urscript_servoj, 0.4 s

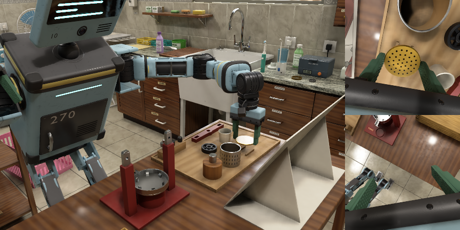R joints 150 73 -70 124 -59 98 -163, 371 -283 323, 30 31 -90, 70 -71 -1, 110. L joints 119 54 -86 78 88 -93 -58, 588 409 66, 0 0 -100, -99 -14 0, 69. Torso joints 352. Base. Camera 1143 -432 577, -69 61 -39, 67 74 -2
servoj([2.6166, 1.2712, -1.2228, 2.1595, -1.0360, 1.7078, -2.8468]) # right
rq_move(0) # right
servoj([2.0844, 0.9430, -1.4942, 1.3541, 1.5424, -1.6174, -1.0176]) # left
rq_move(96) # left
set_torso([0.352])
set_base([0.000, 0.000, 0.0000])

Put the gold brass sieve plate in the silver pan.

servoj([2.6215, 1.2681, -1.2198, 2.1549, -1.0330, 1.7125, -2.8456]) # right
servoj([2.2329, 0.8630, -1.4825, 1.4063, 1.6181, -1.7579, -0.8767]) # left
rq_move(119) # left
set_torso([0.350])
set_base([0.000, 0.000, 0.0002])
